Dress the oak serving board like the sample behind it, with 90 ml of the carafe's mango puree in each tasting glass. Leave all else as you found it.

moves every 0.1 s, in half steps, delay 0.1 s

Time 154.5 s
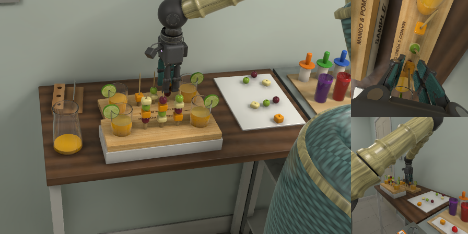C537 R508716585500600500465500594032e618609576

R519438510e534484494
R532444516e544484495
R549462527e555490502
R567480537e565498507
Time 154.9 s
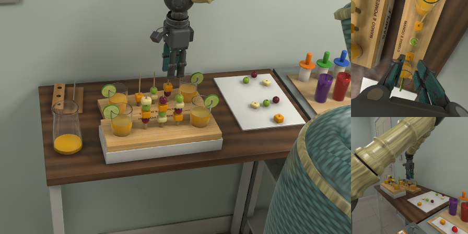C537 R512704588500600500465500594032e625605575

R580496545e574506512
R586504549e580512511
R588510550e580516511
R588516550e578518509
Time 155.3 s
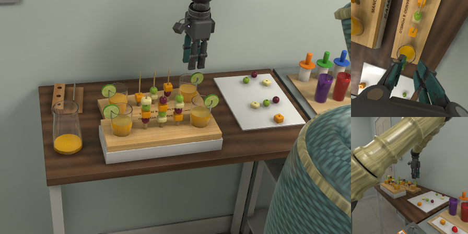C537 R529702597499600500465500594032e642606577

R588518550e575520507
R588520548e575524507
R588524548e573526506
R588526548500500498500e571528504
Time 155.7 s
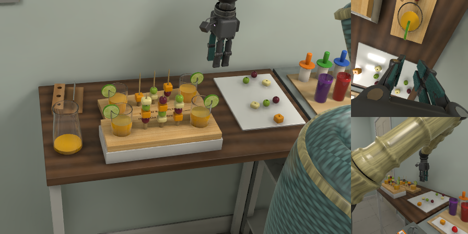C537 R549706609499600500465500594032e660611579

R584528547e567530502
R577532543e561530501
R562538533e545528503
R545542523500500498495e531526507
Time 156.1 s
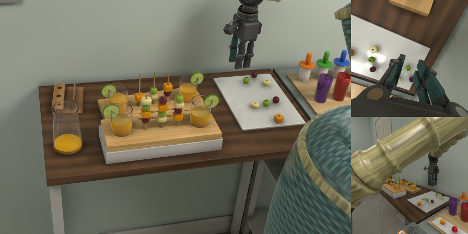C537 R567712619499600500465500594032e675618579

R526540513
R511536507
R502522502502500500500
R498510498
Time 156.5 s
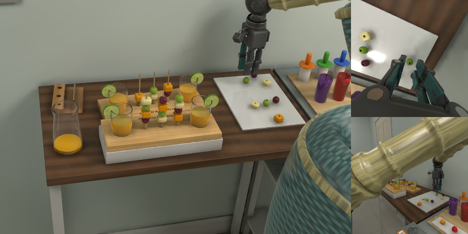C537 R574721623500600499465501594027e679622581

R498504498
hold
hold
R500498498
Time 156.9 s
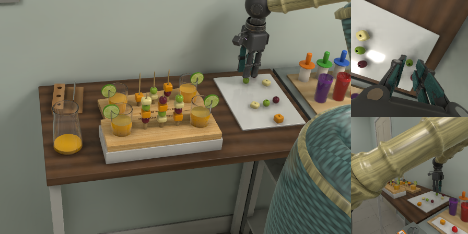C537 R574723623500600500465500594027e679623581

hold
hold
hold
hold
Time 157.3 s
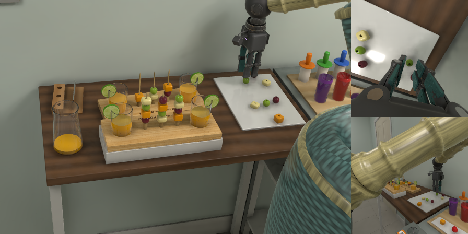C537 R574723623500600500465500594027e679622581

hold
R498506498
R498516498
R498530498
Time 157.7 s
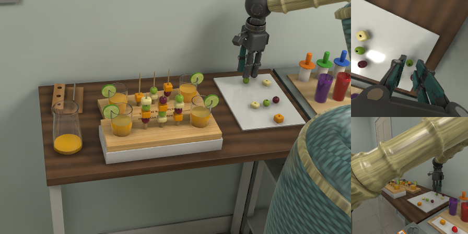C537 R574723623500600500465500594027e679623581

R498536498
R500532498e497516508
R500520500
R500510500
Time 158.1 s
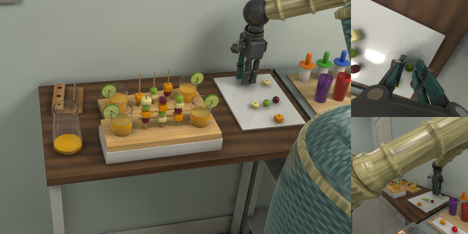C537 R574730623500600500465500594027e677625583

hold
hold
R500498498500500500482
hold
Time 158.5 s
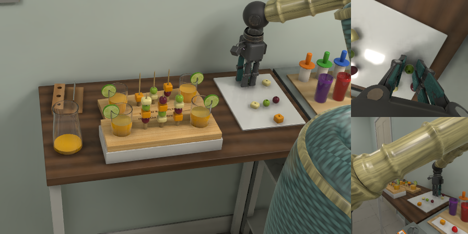C537 R574732623500600500465500594027e677626583

hold
hold
hold
R500498500500500500494
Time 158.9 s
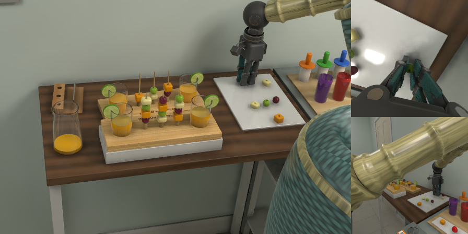C537 R574732623500600500465500594014e677626583

hold
hold
hold
R498492498
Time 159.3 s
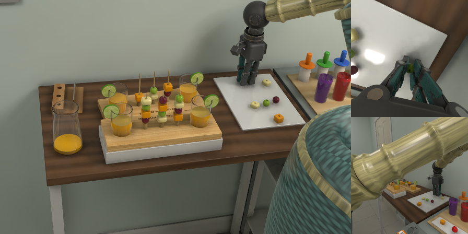C537 R574731623500600500465500594014e677626583

R498482498
R491470495
R481462488
R461456476
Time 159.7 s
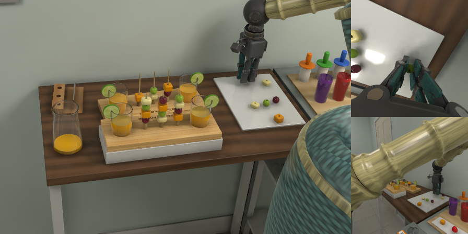C537 R573728623500600500465500594014e677624582

R442454466e461472496
R427452460e447470498
R416452455e437466495
R412450452e433466492
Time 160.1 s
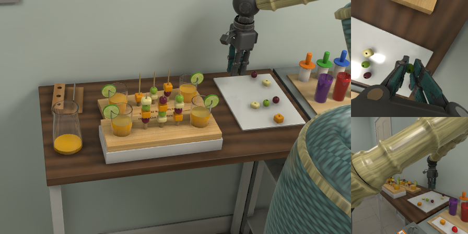C537 R562718616500600500465500594014e669618581

R412452450e430468490
R412454450e430470490
R410456450e428472488
R410460450e426474486
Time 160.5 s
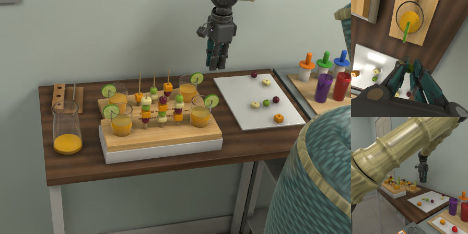C537 R542708605500600500465500594014e653610579

R410464450e424476485
R410468450e422480485
R412472450e424484483
R423480457e432488484
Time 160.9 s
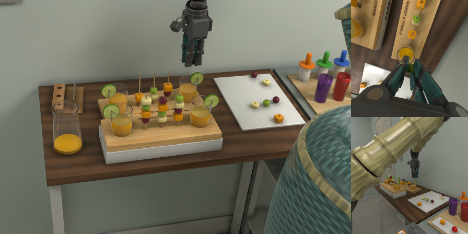C537 R522699594500600500465500594014e635605576

R436484465e444492486
R457490475e465496492
R476494487e481500496
R491498495
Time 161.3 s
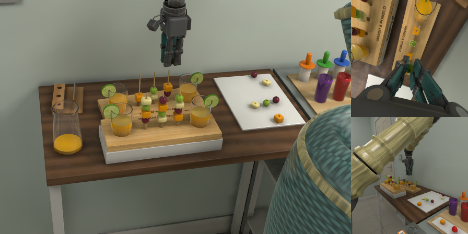C537 R508696586501600500465501594014e622603573

R498500498
hold
hold
R500500500500500500504
